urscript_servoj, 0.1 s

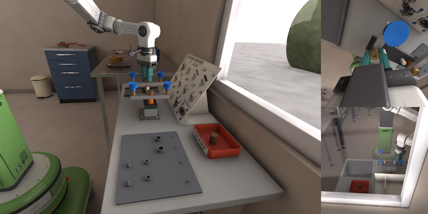R joints -87 70 107 119 -65 -86 -75, 630 126 164, 0 0 -100, 63 -78 0, 28. Torso joints 561. Base. Camera 564 -649 395, 16 88 -45, 99 -16 3
servoj([-1.5220, 1.2225, 1.8601, 2.0830, -1.1261, -1.5043, -1.3088])
rq_move(178)
set_torso([0.561])
set_base([0.000, 0.000, 0.0000])

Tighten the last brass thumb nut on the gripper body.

servoj([-1.4786, 1.3122, 1.9151, 2.0829, -1.1646, -1.4149, -0.8676])
rq_move(254)
set_base([0.000, 0.000, 0.0001])
